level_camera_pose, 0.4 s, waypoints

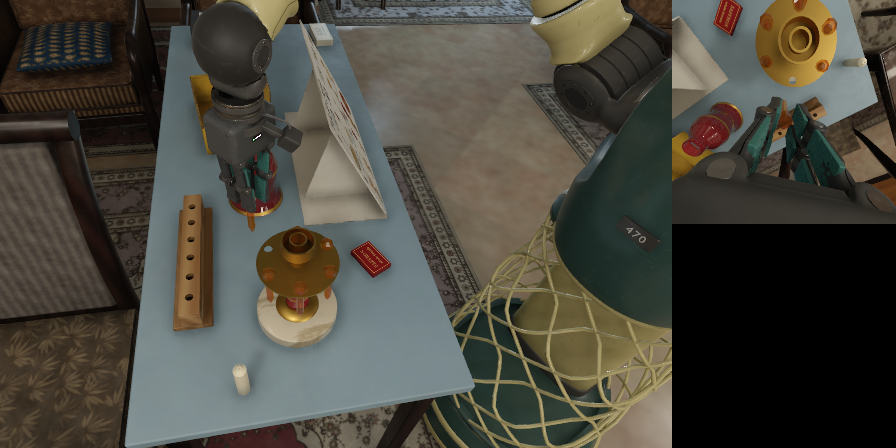R -99 480 469, -1 100 0, -61 0 -79, 17. Base. Camera 747, 6 76 65, 100 -7 0
R475620367499600500439500421017 B500500500

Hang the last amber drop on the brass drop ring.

R483620360500600499449500414000
